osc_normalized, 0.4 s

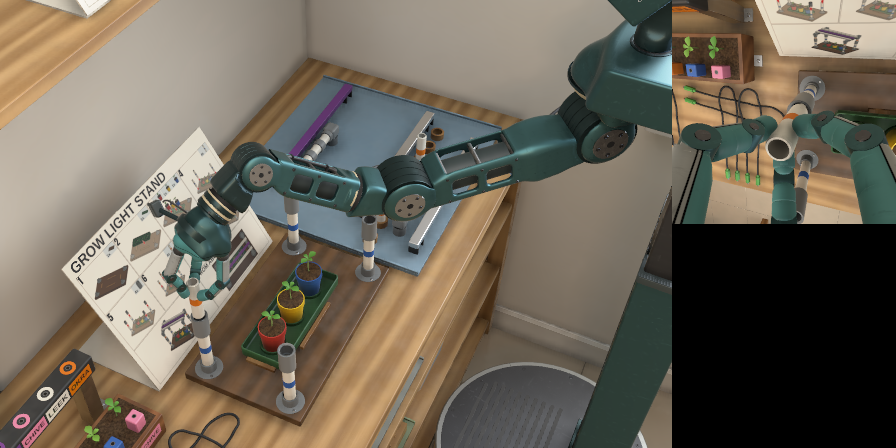R 579 500 246, 13 26 -96, -45 -84 -29, 16, tips 0 -15 151, 15 8 152, -14 8 152. Base. Camera -64 1197 1327, 33 -62 -71, -88 -47 0

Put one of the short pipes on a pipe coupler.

[0.001, -0.001, -0.053, 0.000, 0.000, 0.000, 0.99, 0.000, 0.000, 0.000, 0.000, 0.000, 0.000, 0.000, 0.000, 0.000, 0.000, 0.000, 0.000]
